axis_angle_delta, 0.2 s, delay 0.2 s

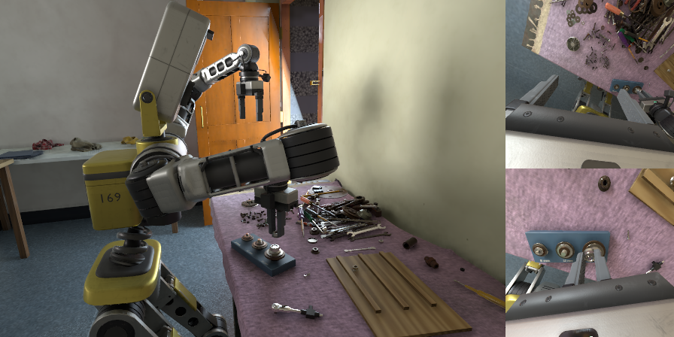R 330 -74 96, 0 -1 -100, 60 -80 1, 18. L 340 271 373, 0 0 -100, 31 -95 0, 110. Base. Camera 119 -818 472, 19 95 -25, 98 -21 -4

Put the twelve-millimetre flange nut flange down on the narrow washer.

right position: -1.8 4.1 -0.4; rotation: 0.01 0.00 1.00 34.6; gripper: 0.0
left position: 0.0 0.0 0.0
base: 0.0 0.0 0.0
